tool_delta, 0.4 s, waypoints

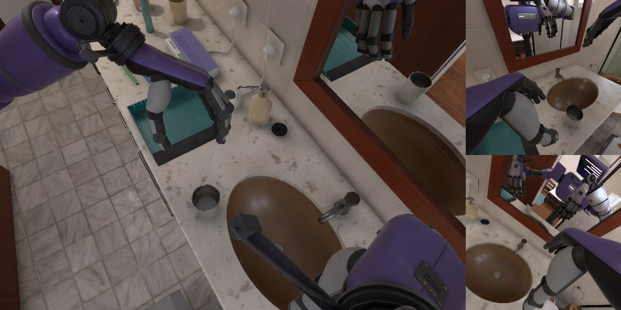R 206 491 52, 0 100 0, 85 0 52, 168, tips 26 -18 216, 37 182 218, 7 183 219, -22 184 213, -49 181 180. L -76 615 374, 12 85 -52, -96 -3 -28, 108, tips 26 -15 218, 37 -150 219, 7 -150 219, -22 -151 213, -48 -154 192. Camera 780, 3 88 47, 100 -4 0

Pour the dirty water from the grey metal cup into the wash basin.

R482506501500500500500i500500500m500500500r500500500l500500500 L532495558496526510502t500501500i500500500m500500500r500500500l500500500
